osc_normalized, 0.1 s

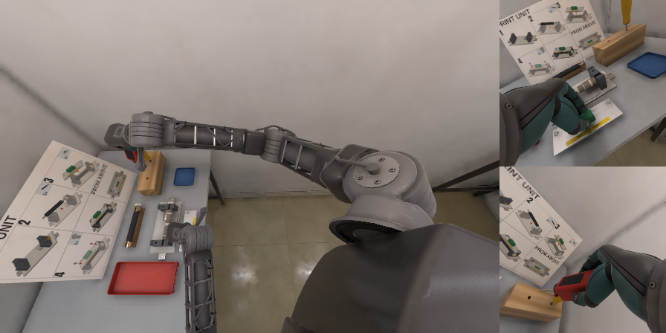R 686 -192 1101, 35 -17 -92, 91 29 30, 36, tips 15 19 124, 21 72 126, 4 70 125, -13 69 121. L 469 -67 851, 8 -19 -98, -93 -37 0, 11, tips 15 -33 124, 21 -60 126, 4 -59 125, -13 -57 122. Camera 189 -58 1591, 21 -43 -88, -90 -44 0

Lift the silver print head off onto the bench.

[0.000, 0.000, 0.000, 0.000, 0.000, 0.000, 0.55, 0.000, 0.000, 0.000, 0.000, 0.000, 0.000, 0.000, 0.000, 0.000, 0.000, 0.000, 0.000, 0.000, 0.000, 0.000, 0.000, 0.000, 0.000, 1.00, -0.001, 0.029, 0.008, 0.001, -0.013, 0.007, 0.000, 0.000, 0.000, 0.000, 0.000, 0.000]
